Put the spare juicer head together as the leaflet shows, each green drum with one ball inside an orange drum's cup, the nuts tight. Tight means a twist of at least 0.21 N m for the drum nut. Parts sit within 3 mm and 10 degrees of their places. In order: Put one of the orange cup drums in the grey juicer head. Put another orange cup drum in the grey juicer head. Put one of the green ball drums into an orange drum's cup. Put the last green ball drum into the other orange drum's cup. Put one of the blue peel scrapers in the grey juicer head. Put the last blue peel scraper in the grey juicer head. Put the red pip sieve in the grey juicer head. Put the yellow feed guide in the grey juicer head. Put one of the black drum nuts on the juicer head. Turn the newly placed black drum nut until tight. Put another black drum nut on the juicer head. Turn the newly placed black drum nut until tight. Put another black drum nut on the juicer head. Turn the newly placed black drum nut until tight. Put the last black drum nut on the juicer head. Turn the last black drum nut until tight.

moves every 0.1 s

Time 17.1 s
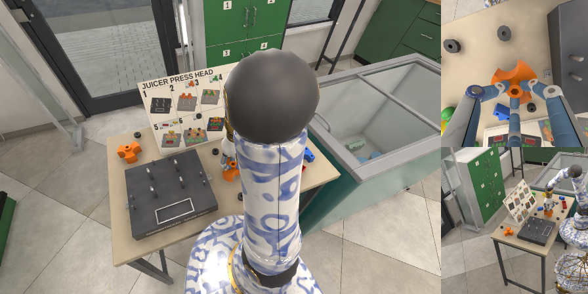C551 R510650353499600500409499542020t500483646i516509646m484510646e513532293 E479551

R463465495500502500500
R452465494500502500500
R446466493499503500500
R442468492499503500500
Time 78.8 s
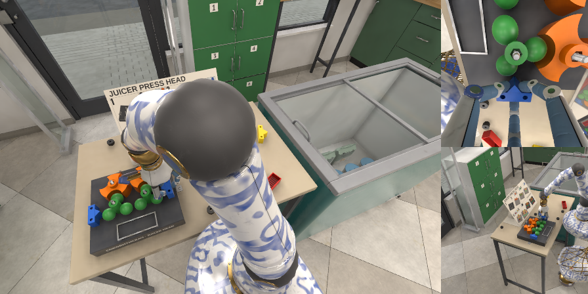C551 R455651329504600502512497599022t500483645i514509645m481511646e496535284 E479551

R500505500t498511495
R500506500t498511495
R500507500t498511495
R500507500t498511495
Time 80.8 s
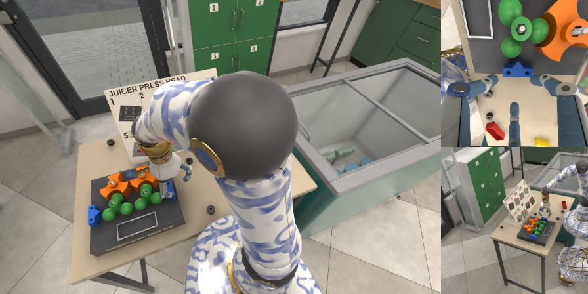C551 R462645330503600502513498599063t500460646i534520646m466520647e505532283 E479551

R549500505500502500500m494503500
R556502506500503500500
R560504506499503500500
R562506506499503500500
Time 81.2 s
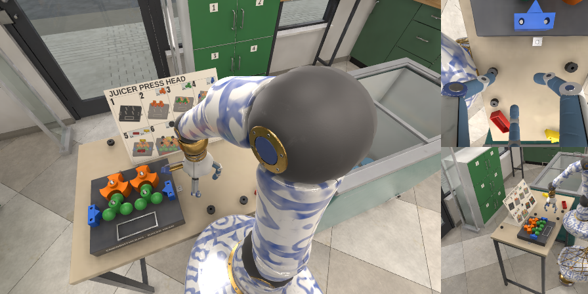C551 R487646333502600501517499599075t500454646i539523646m461523646e518530281 E479551

R563508507500503500500
R564509507500503500500
R562509507500502500500
R562510506499502500500
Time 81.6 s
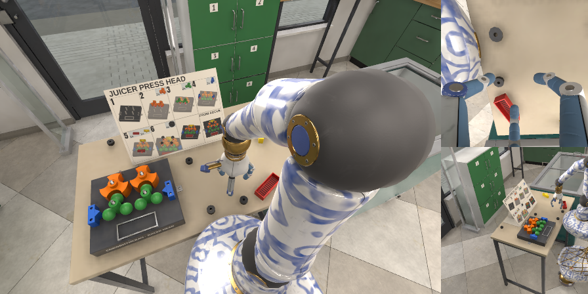C551 R513650336500600501520499598075t500454646i539523646m461523646e526529279 E479551

R561511506499503500500
R559511507500503499500
R553512507500502499500
R546513506500502499500
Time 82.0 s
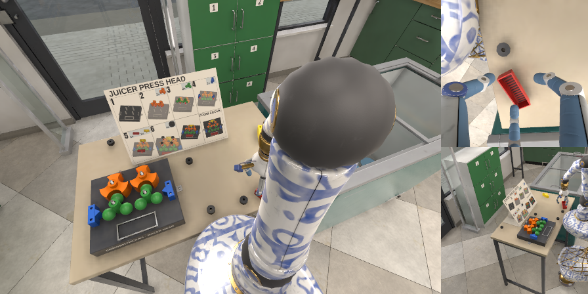C551 R536654338499600499524501597075t500454646i539523646m461523646e523530285 E479551

R535513505e482506529
R524511504501501499500e487506525
R513509503e492505518
R507508501
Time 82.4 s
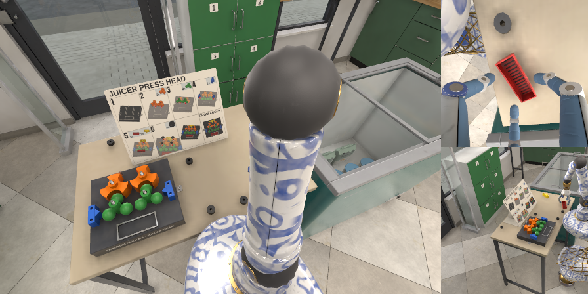C551 R545659339500600500525500597075t500454646i539523646m461523646e518532295 E479551

hold
hold
hold
hold
hold
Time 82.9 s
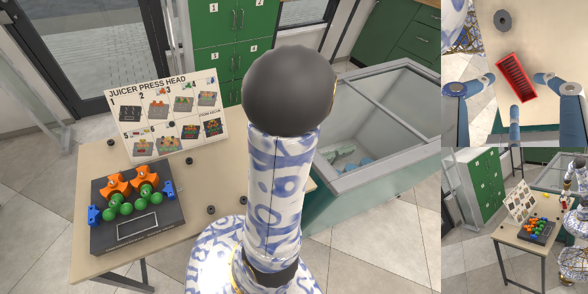C551 R545660339500600500525500597075t500454646i539523646m461523646e518533297 E479551

R501503501
R501506502
R500509502
R500511501t500502500i498499500m502499500
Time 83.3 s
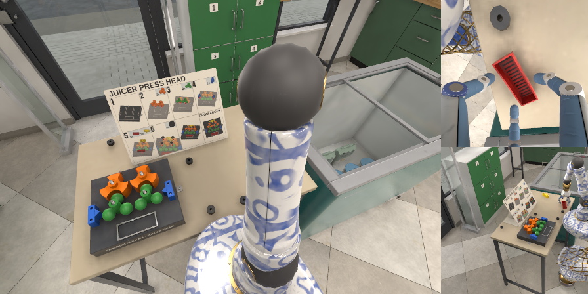C551 R545662339500600500525500597075t500454646i539523646m461523646e517534300 E479551

R500512500t500508500i493496500m507496500
R500511500t500512500i490494500m510494500
R500507499t500512500i490494500m510494500
R500504500t500504499i494497499m506497499
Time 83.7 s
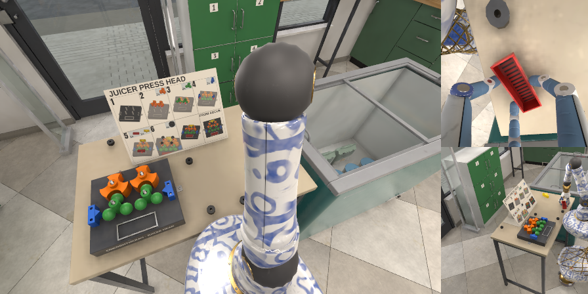C551 R545666339500600500525500597054t500466646i531518647m469517647e516536304 E479551

R500502500t500508497i488493496m512493496
Rt500513496i481489493m518491493
Rt500513496i481489493
Rt500513496i479487492m515495495
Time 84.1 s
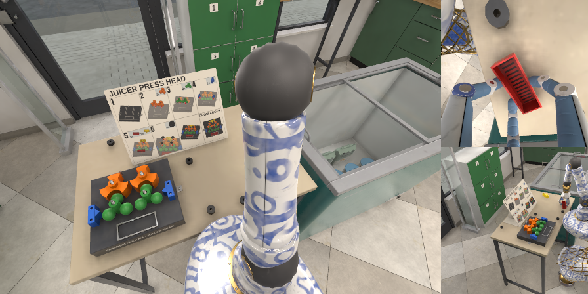C551 R545667339500600500525500597045t500471645i530518646m475510644e516536305 E479551

Rt500511497i478486492m513500497
Ri480486492m513501497
Rm513502497
Rt500508497i482486493m512503497
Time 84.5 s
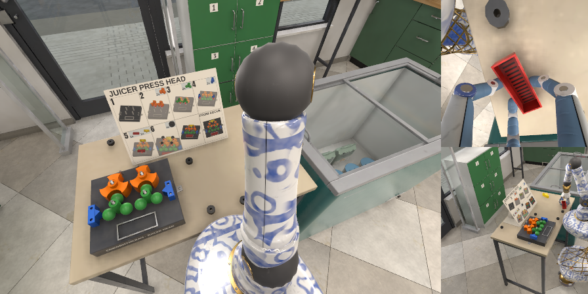C551 R545667339500600500525500597044t500472645i530518646m476510644e516536305 E479551

Rt500507498i484487494m511505498
Rt500505499i485487495m509506499
R500499500t500504499i486488495m507507499
R499493499t500503499i487489495m506506499
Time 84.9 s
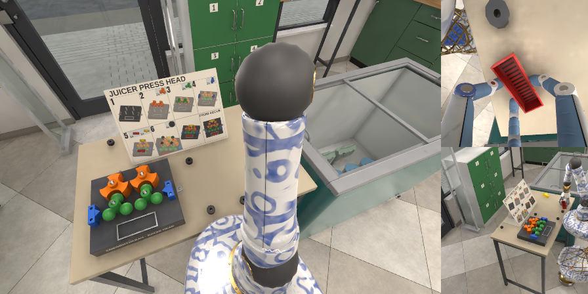C551 R545667339500600500525500597045t500472645i532518647m477512645e516536305 E479551

R497485498i486493496m505498498
R491476496500501500500t500503499m503498499
R484472494499502500500
R474469490499503500500m505500499
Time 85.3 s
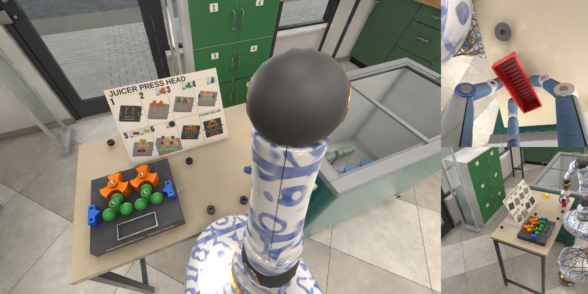C551 R542658338500600500527500596045t500471645i531518647m476510644e519532292 E479551

R464469486499504500500i488492497m506501499
R456469483499505500500
R450470482500506500500t500502499i489492497m505502499
R445474480500506500500
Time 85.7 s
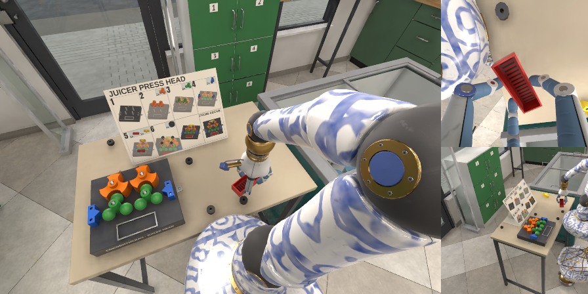C551 R521643331500600501533499594045t500471645i531518647m476510645e539530271 E479551

R442478478500506500500i490493497m504503499
R441484479500506501500
R440490479500507501500t500504499i488492496m506502498
R440495478499507501500i487491496m507501498
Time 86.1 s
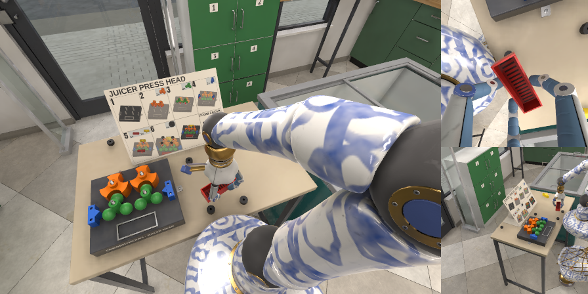C551 R497638322501600502542498591045t500471645i532518647m476510644e540531267 E479551

R439499478499506502500t500505498i486491495m508500498
R440503479499506502500
R440506479499506502500m507501499
R439508478500506502500t500505499
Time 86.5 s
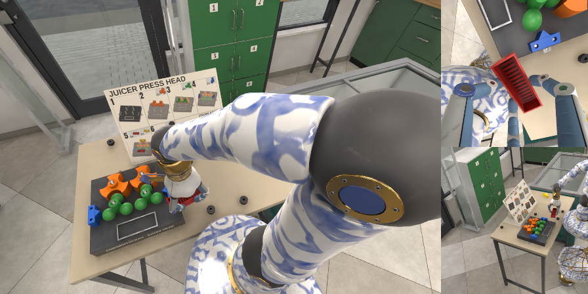C551 R476638314501600502549498587045t500471645i532518647m477510644e529529273 E479551

R439509478500506502500i485490495m508501498
R441510478499506501500
R443512479499506501500
R449513481500505502500t500504499i487491496m506502498
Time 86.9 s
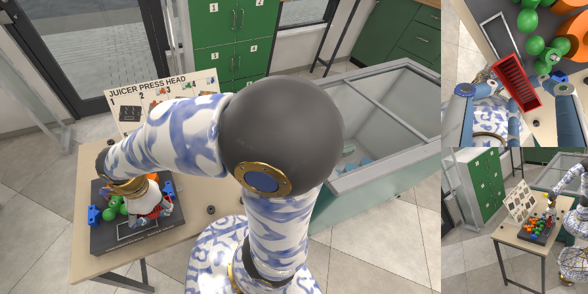C551 R449643304501600502557498582045t500471645i532517647m477510644e511530278 E479551

R456513484500504502500t500503499i488492496m505503499
R468513488499503501500i489493497m504503499e470508502
R477513492499502501500t500502499
R487511495
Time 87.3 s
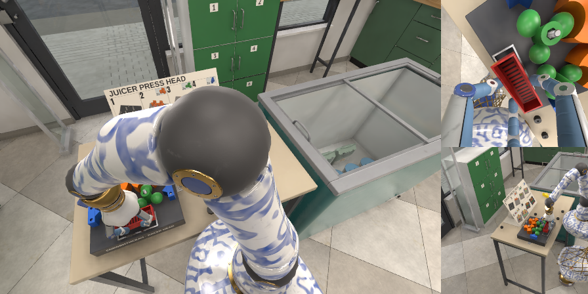C551 R437648300500600502560499580045t500471645i532518647m476511644e499533280 E479551

R494510498500501501500t500503499
R498508499t500504499i487492496m506502499
R499506500t500506498i485491495m508501498
R500503500
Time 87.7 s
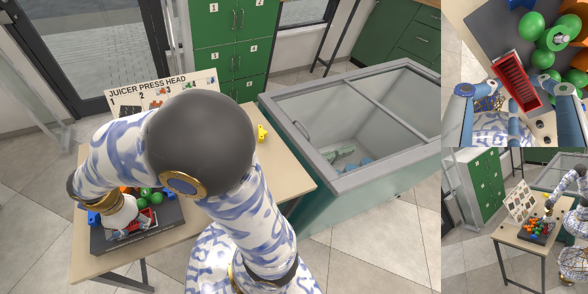C551 R436651300499600502560499580045t500471645i532518647m477511644e496535280 E479551

hold
Rt500504499i486491495m507501498
hold
hold
R501502498501501501500i487491496m506502499
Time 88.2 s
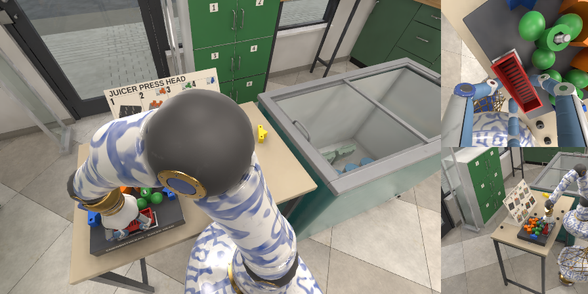C551 R436651299499600502560499580045t500471645i532518647m477510644e495535280 E479551

R502504497502502502500
R502506498502502501500
R501506499
R500507500t500503499
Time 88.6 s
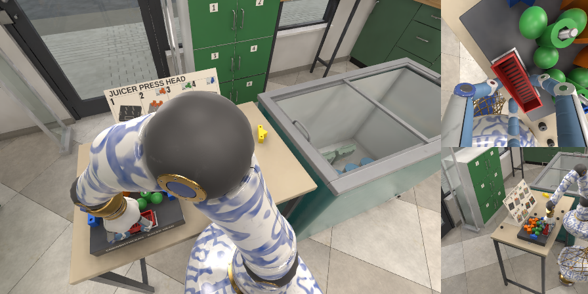C551 R436653299498600504562498578045t500471645i532517647m477511644e495535280 E479551

R500506500i488492496
R500505500m505502499
R500505500m506502498
Rt500503499i487491496m507501498
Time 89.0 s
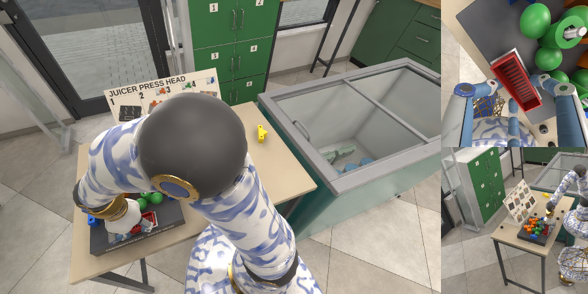C551 R436655299498600504562498578045t500472645i532518647m476511645e494535280 E479551

Rt500504499i485490496m508501498
Rt500506499i483489495m509500498
Rt500506498i482488494m510499497
hold
Rt500505499i484489495m509500498
Rt500504499i485490495m508501498
hold
Rt500503499i486490496m507502498
R500502500
R501501500
hold
R501502501t500505499i484490495m508501498
R501503501
R501504500
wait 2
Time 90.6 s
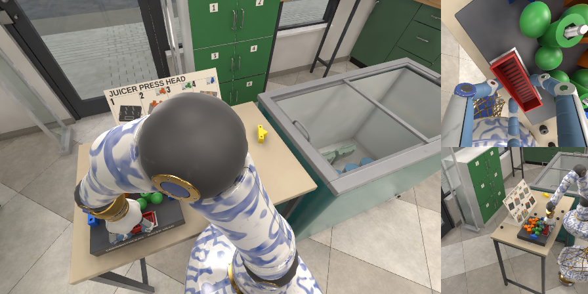C551 R437655299497600505562498578044t500472645i532517646m478510644e494535280 E479551

Rt500504499i485491496m507502499
hold
Rt500503499i486492496m506503499
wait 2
R500502501
R500500501i485492496
R500496500t500504499i484491496m507502499
R501493500500501500500t500505499
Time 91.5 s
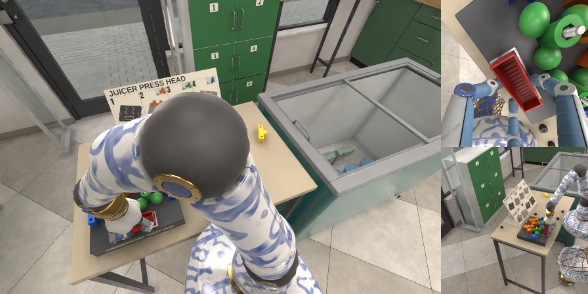C551 R437654299498600504562498578044t500472645i532517647m477510644e494535280 E479551

R501493500i484491495m508502498
R500495500t500504499
R499497500t500502499i486492496m506503499
R500498500t500501499i487493496m505504499
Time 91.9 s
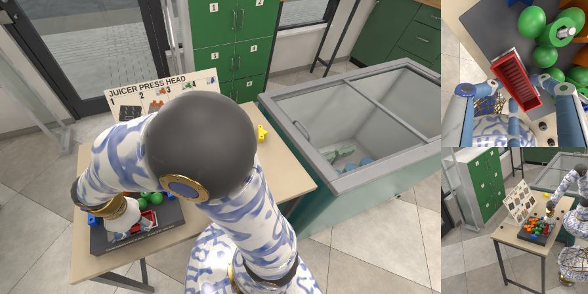C551 R437653299498600504563498578044t500472645i532518647m477510644e496534279 E479551

Rt500501500i488493497m504505500
hold
Rt500502499i487492496m506503499
Rt500502499
Ri487493496m505503499
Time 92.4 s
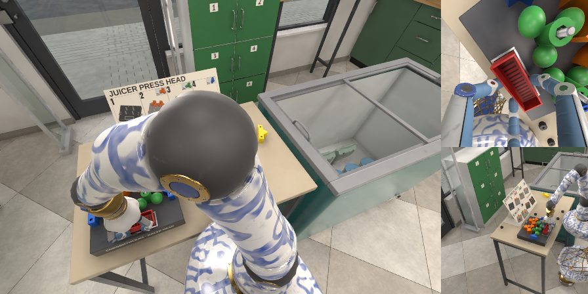C551 R437652299498600504563498578045t500472645i533518647m477511645e496534279 E479551

Ri487494497m502501500
R500500500500500499500m503501499
R499502499502500497500
R498504499504500495500
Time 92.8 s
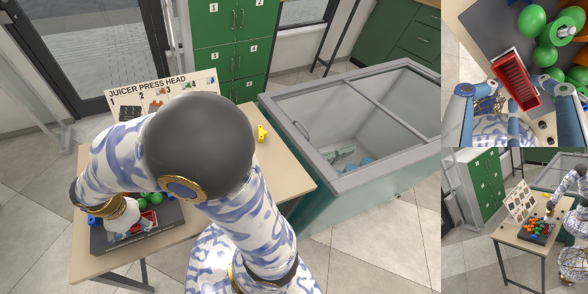C551 R437653299500600505563496578045t500471645i532518647m476510644e495535279 E479551

R499503500503500496500
R500502500
R500503500i489492497
R500505500
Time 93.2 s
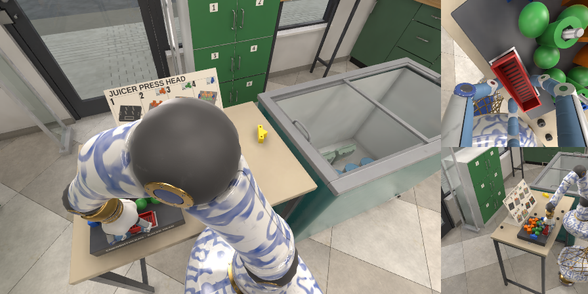C551 R437654299503600508562492578045t500471645i532518647m476510644e492536279 E479551

R500505500m505503500
R500506500
R500506500500500499500t500503499i487491496m506503499
hold
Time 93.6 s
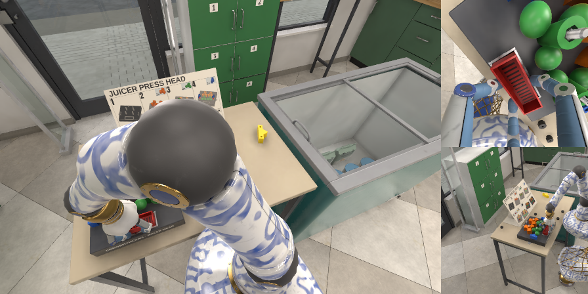C551 R436655299503600508562492578044t500472645i532518647m476510644e491536279 E479551

Rt500502500i488491496
Ri488490496m507503499
Rt500503500i487490496
Rt500503499
hold
Rt500502499i488490496
Rm506504499
R500500500
R500498500t500503499i487490496m508503498
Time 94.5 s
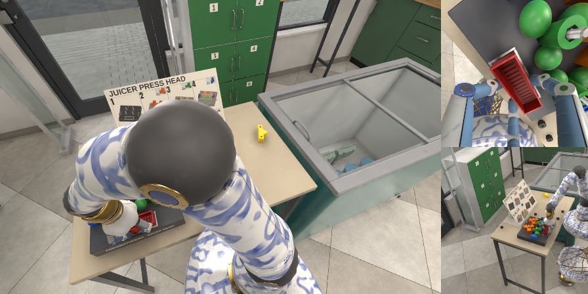C551 R437655299504600508563491578044t500472645i533517646m477510644e491536279 E479551

R500496500t500504499i485489495m509503498
R501494500t500505499i483490495m509502498
R500495500i482492495m507499498
R500498500m506499498
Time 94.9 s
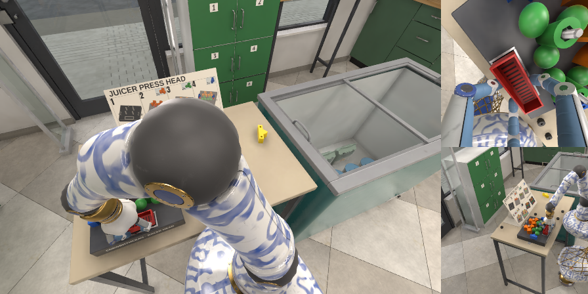C551 R437653299504600508562491578044t500472645i532518647m478510644e492536279 E479551

Rt500504499i484492496m505500499
Rt500503499i486492496m505502499
Rt500502499i488492496m505503499
Rt500501500i489493497m504504500
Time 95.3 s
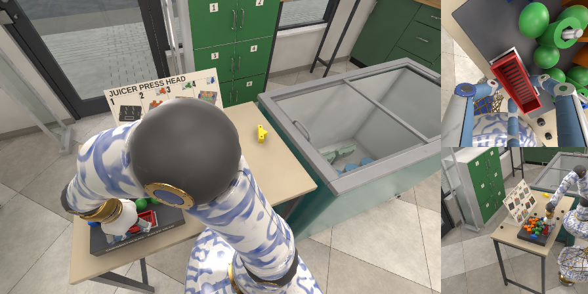C551 R437654299504600508562491578044t500472645i532518647m476509644e492536279 E479551

Ri490493498
Rt500501500
Ri491493497m504504499
R500502500500498501500t500500499i491494497m502504500
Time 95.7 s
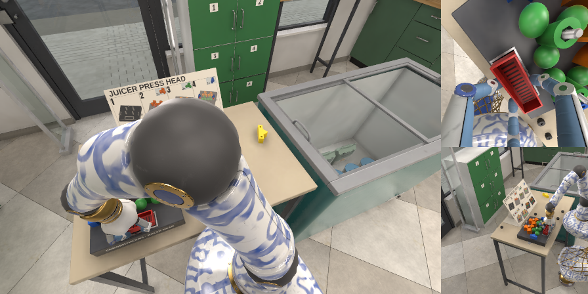C551 R437654299504600508562491578045t500471645i533517647m477510644e492536279 E479551

R500504501501496501500t500499500i492495497m501505500
Ri492495498
Rt500502500i489493497m504503499
R501502500t500506498i485491495m509499497
